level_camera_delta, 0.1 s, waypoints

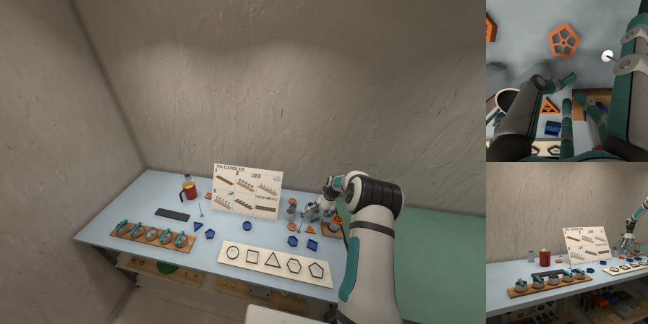R 455 809 585, -1 100 2, 37 3 -93, 25, tips 0 -21 146, 112 -36 130, 12 16 146, -12 16 146, -113 -36 129. Base. Camera 1710, 0 59 81, 100 0 0

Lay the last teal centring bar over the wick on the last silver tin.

R500528500499499499500t500500500i502499498m500501500r501499500l500500500 B500500500
